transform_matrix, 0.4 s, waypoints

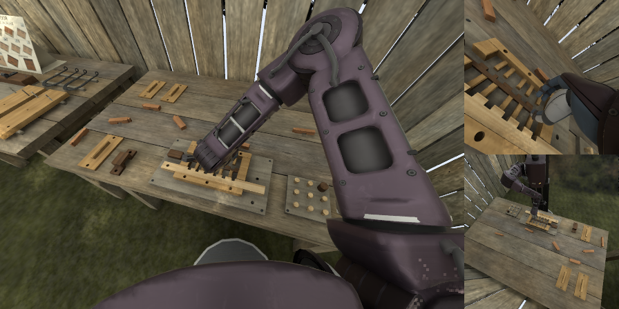R 417 -1 78, -2 -4 -100, 94 -33 0, 26, tips 13 21 104, 20 60 105, 5 60 105, -9 34 54, -18 33 49. Base. Camera 123 -6 539, 58 -4 -82, -7 -100 0
matrix: 0.332 0.943 -0.018 0.417 0.942 -0.333 -0.044 -0.001 -0.048 -0.003 -0.999 0.078; gripper: 0.026; thumb: 0.013 0.021 0.104; index: 0.020 0.060 0.105; middle: 0.005 0.060 0.105; ring: -0.009 0.034 0.054; little: -0.018 0.033 0.049
base: 0.000 0.000 0.000

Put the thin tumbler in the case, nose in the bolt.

matrix: 0.315 0.949 -0.010 0.488 0.949 -0.315 -0.031 -0.145 -0.033 0.000 -0.999 0.079; gripper: 0.032; thumb: 0.012 0.017 0.105; index: 0.020 0.062 0.105; middle: 0.005 0.061 0.105; ring: -0.009 0.034 0.055; little: -0.018 0.033 0.050
